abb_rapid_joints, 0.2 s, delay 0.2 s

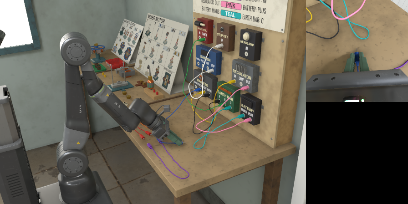R joints 8 17 128 -124 16 138, 494 -75 817, 64 -32 -70, -44 -90 1, 12. Torso joints 261. Base. Camera -46 -1096 1541, 36 83 -42, 91 -42 -6
MoveAbsJ [8.1,17.3,127.7,-124.1,15.6,137.7], vmax, fine, tool0;
g_MoveTo 11.8;
Set_torso [261.1];
Set_base [0.0,0.0,0.0];

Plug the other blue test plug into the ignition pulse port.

MoveAbsJ [1.1,12.3,127.4,-99.9,15.8,115.8], vmax, fine, tool0;
g_MoveTo 0.3;
Set_base [-0.1,0.0,0.0];
